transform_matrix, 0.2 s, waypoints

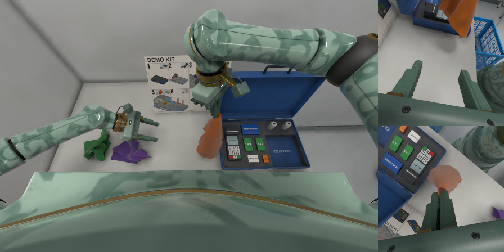R 324 -80 362, -15 -20 -97, -78 62 -1, 2. L 338 138 191, 1 -82 -58, -100 -2 0, 58. Base. Head 0 63. Camera 84 0 740, 45 0 -89, 0 -100 0
right matrix: -0.603 -0.783 -0.154 0.324 -0.756 0.623 -0.203 -0.080 0.254 -0.006 -0.967 0.362; gripper: 0.002
left matrix: 0.007 -1.000 0.014 0.338 -0.578 -0.015 -0.816 0.138 0.816 -0.002 -0.578 0.191; gripper: 0.058
base: 0.000 0.000 0.000
head: -0.001 1.100

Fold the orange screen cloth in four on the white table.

right matrix: -0.478 -0.870 -0.120 0.322 -0.841 0.492 -0.224 -0.080 0.255 -0.006 -0.967 0.362; gripper: 0.000
left matrix: 0.003 -1.000 0.006 0.338 -0.588 -0.006 -0.809 0.138 0.809 -0.001 -0.588 0.190
head: -0.009 1.092
